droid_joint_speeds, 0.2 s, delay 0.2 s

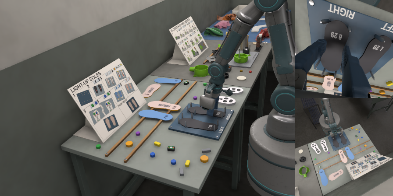R joints -7 9 144 0 17 -5, 376 43 836, 16 2 -99, -21 98 -1, 49. Torso joints 79. Base. Camera -283 1122 1594, 63 -62 -46, -73 -67 -10

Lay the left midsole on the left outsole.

[-0.04, 0.01, 0.00, -0.02, 0.00, 0.04, 0.25, 0.000, 0.000, 0.000, 0.00]
